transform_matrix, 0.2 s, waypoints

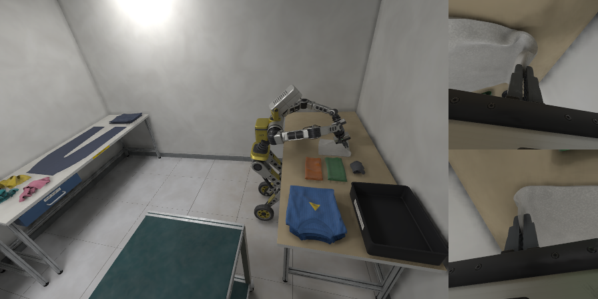R 614 -56 889, 50 10 -86, -87 0 -50, 3. L 629 146 897, 44 -47 -76, 87 -1 50, 4. Base. Camera 148 -1687 1913, -29 79 -54, 96 26 -13
right matrix: 0.048 -0.867 0.496 0.614 -0.995 0.002 0.100 -0.056 -0.087 -0.499 -0.862 0.889; gripper: 0.003
left matrix: 0.242 0.866 0.437 0.629 0.880 -0.006 -0.475 0.146 -0.409 0.500 -0.764 0.897; gripper: 0.004
base: 0.000 0.000 0.000

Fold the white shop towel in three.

right matrix: 0.051 -0.851 0.522 0.601 -0.995 0.001 0.100 -0.056 -0.085 -0.525 -0.847 0.881; gripper: 0.000
left matrix: 0.252 0.853 0.456 0.615 0.880 -0.005 -0.475 0.147 -0.403 0.521 -0.752 0.888; gripper: 0.002
